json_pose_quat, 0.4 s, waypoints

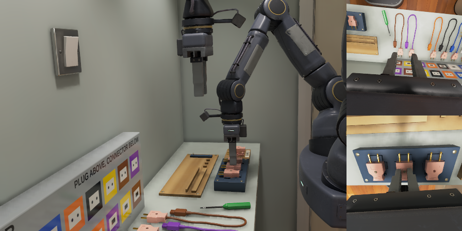R 377 -64 60, -2 4 -100, 5 -100 -4, 12. L 413 269 326, -1 0 -100, 0 100 0, 30. Base. Camera 269 1054 417, 25 -95 -18, -97 -25 -5
{"right": {"position": [0.377, -0.064, 0.060], "rotation": [0.021, -0.999, -0.026, 0.008], "gripper": 0.012}, "left": {"position": [0.413, 0.269, 0.326], "rotation": [0.003, 0.000, -1.000, 0.002], "gripper": 0.030}, "base": [0.000, 0.000, 0.000]}

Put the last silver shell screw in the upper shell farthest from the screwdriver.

{"right": {"position": [0.472, -0.171, 0.071], "rotation": [0.010, -1.000, -0.013, 0.003], "gripper": 0.015}}
